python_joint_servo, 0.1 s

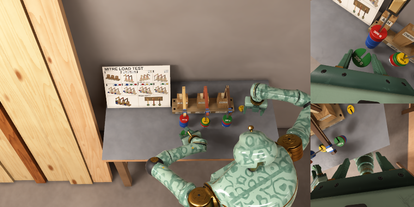R joints 62 67 -50 130 143 -138 -29, 332 -303 313, -6 -1 -100, -63 -77 5, 78. L joints 71 19 -106 106 43 -95 -50, 477 32 139, 71 -5 -70, -7 -100 0, 55. Torso joints 421. Base. Camera -175 514 1961, 44 -21 -87, -50 -87 -5
right.servo_j([1.090, 1.177, -0.871, 2.265, 2.504, -2.412, -0.508])
right.gripper.move(0.078)
left.servo_j([1.232, 0.332, -1.856, 1.843, 0.753, -1.653, -0.881])
left.gripper.move(0.055)
torso.move(0.421)
base.move(0.000, 0.000, 0.000)

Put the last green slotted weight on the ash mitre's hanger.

right.servo_j([1.094, 1.176, -0.874, 2.267, 2.507, -2.413, -0.503])
left.servo_j([1.251, 0.250, -1.759, 1.770, 0.937, -1.863, -0.756])
left.gripper.move(0.045)
